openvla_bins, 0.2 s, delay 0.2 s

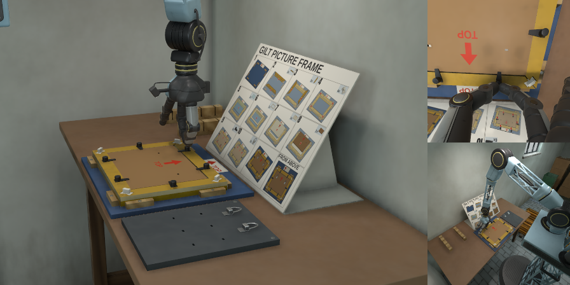R -73 -14 1557, 0 95 31, -37 -29 88, 0, tips 0 -11 175, 30 126 155, 0 9 177, -30 126 156. Base. Camera 538, 0 -95 -31

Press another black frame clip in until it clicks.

128 133 130 128 128 128 0 128 128 128 128 128 128 128 127 127 128 128 128 128 128 128
